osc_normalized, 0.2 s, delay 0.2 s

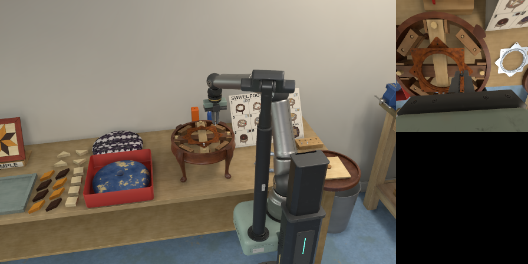R 499 213 262, 0 0 -100, -1 -100 0, 8. Base. Camera -1094 515 1224, 84 -11 -53, -16 -99 -5

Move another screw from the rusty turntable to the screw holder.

[0.011, -0.299, -0.053, 0.000, 0.000, 0.000, 1.00, 0.000, 0.000, 0.000]
